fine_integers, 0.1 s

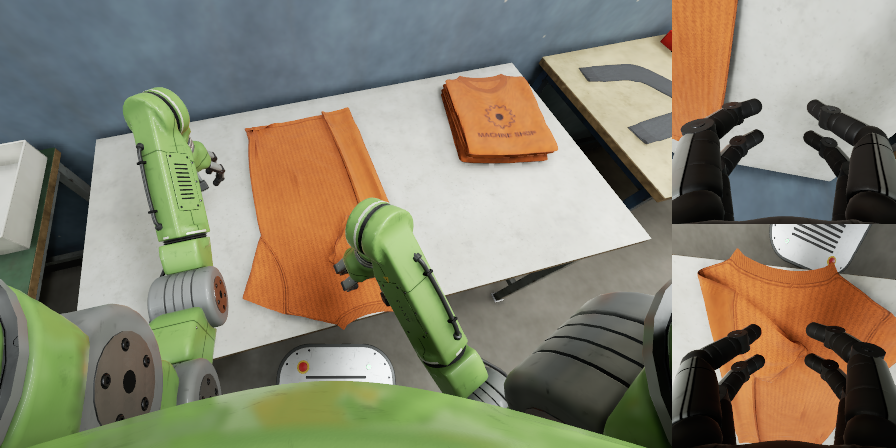R 302 -61 136, 9 0 -100, -37 93 -4, 44, tips 18 -30 147, 18 30 147, -18 30 146, -18 -30 147. L 524 328 152, 16 13 -98, -57 82 2, 44, tips 19 30 146, 18 -30 146, -18 -30 146, -18 30 146. Base. Head 0 63. Camera 93 1 774, 45 0 -89, 0 -100 0
30185,-6098,13562,-5783,30014,-308,4400,1829,-2987,14650,1842,3013,14696,-1842,3028,14628,-1842,-2972,14664,52388,32817,15158,-8810,28106,1148,4417,1881,3015,14637,1842,-3001,14615,-1842,-2999,14620,-1842,3010,14637,0,0,0,-7,11008

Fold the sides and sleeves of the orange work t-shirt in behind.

30254,-6068,13533,-5786,30027,-310,4420,1829,-3042,14645,1842,3022,14690,-1842,3037,14622,-1842,-2982,14657,52455,32848,15101,-8809,28112,1144,4426,1882,3024,14635,1842,-3012,14608,-1842,-3010,14614,-1842,3020,14631,208,5390,-1032,-7,10999
